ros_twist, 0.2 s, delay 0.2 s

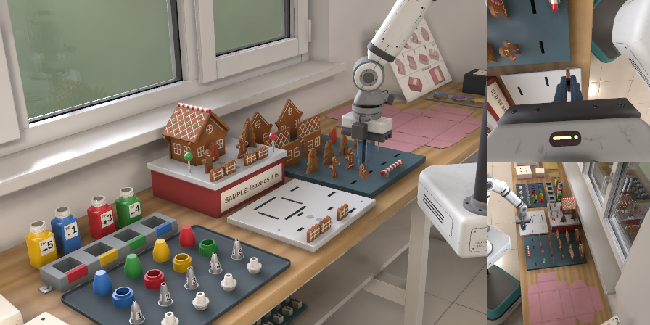R 163 340 101, 1 -1 -100, -68 -73 0, 6. Base. Camera -1150 702 639, 93 -5 -36, -7 -100 -4

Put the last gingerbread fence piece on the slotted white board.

twist: {linear: {x: -0.116, y: 0.072, z: -0.067}, angular: {x: 0.00, y: 0.00, z: 0.00}}
gripper: {position: 0.007}
cmd_vel: {linear: {x: 0.000, y: 0.000}, angular: {z: 0.00}}
